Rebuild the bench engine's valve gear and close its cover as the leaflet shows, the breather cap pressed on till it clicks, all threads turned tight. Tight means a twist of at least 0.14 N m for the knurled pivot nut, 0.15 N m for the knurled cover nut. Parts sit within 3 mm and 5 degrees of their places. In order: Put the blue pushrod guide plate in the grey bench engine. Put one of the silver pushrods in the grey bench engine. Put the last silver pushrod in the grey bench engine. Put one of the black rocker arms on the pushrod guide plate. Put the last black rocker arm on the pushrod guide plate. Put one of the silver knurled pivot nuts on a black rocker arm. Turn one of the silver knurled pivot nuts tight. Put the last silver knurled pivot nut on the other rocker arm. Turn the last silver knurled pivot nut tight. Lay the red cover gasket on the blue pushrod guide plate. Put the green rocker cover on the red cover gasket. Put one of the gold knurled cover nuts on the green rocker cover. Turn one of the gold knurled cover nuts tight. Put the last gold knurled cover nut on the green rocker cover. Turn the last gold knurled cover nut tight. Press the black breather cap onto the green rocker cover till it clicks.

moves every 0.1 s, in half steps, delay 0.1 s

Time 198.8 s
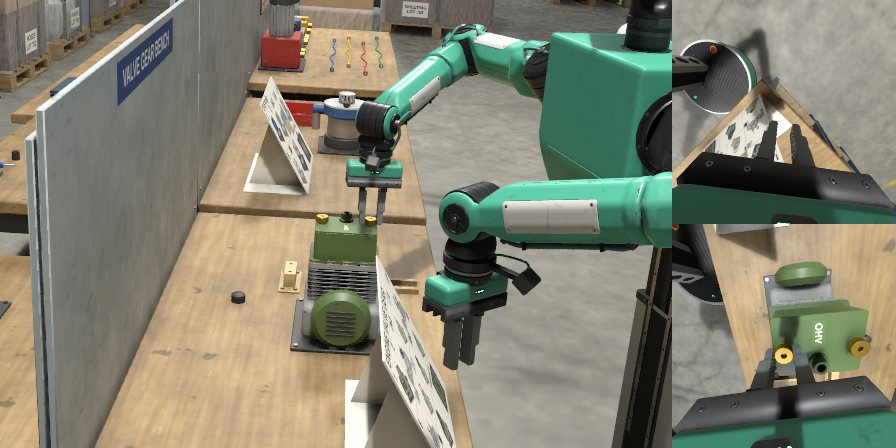C520 R529679734501600499400501506024e582598806 L550664550501600500418501442019e617582491

R502498497498616499500
R502498497500616500500
R502498497500614500500
R502498497500616500500
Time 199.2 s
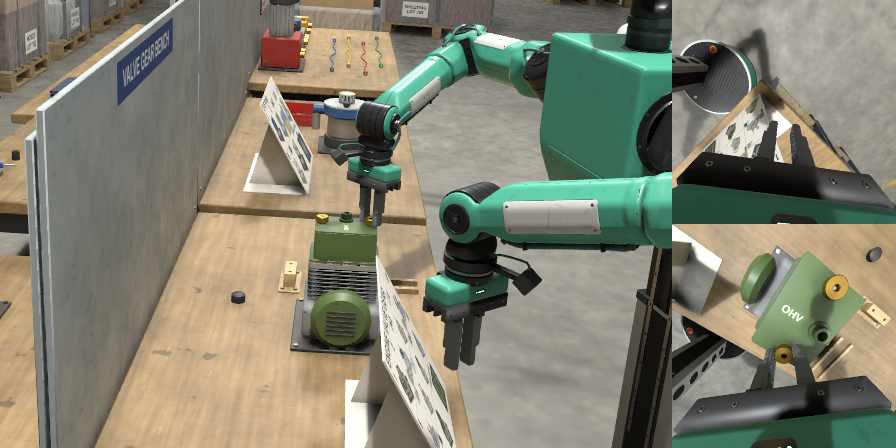C520 R529679734501600499441501581024e582598806 L550664549501600500418501442019e617582491

R502498497500616500500
R502498497500616500500
R502498497500614500500
R501498498500614500500
